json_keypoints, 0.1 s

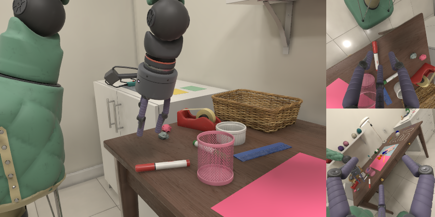R 427 -90 317, 56 83 -9, 82 -56 -10, 102. L 265 337 118, -32 -8 -94, -95 1 32, 42. Camera 773 74 321, -82 50 -27, 53 85 -4
{"right": {"points": [359.9, -188.6, 327.9, 376.8, -55.1, 323.6, 476.7, -123.9, 310.9]}, "left": {"points": [304.1, 346.8, 231.6, 236.3, 337.3, 128.4, 294.5, 336.8, 108.5]}}

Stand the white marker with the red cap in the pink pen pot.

{"right": {"points": [359.9, -188.7, 327.8, 376.7, -55.2, 323.6, 476.7, -123.9, 310.9]}, "left": {"points": [298.5, 313.0, 225.2, 232.0, 341.4, 124.6, 283.9, 316.9, 102.3]}}
